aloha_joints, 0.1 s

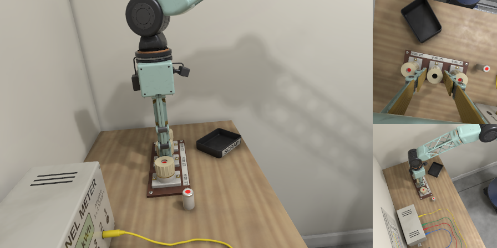R joints 13 60 58 0 62 163, 1025 -236 77, 0 0 -100, -6 100 0, 59. Torso joints 167. Camera 985 364 421, -4 -90 -43, -100 8 -6
[0.233, 1.055, 1.005, 0.002, 1.086, 2.849, 0.33, 0.167]

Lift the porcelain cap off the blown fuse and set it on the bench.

[0.233, 1.055, 1.005, 0.002, 1.086, 2.847, 0.21, 0.167]
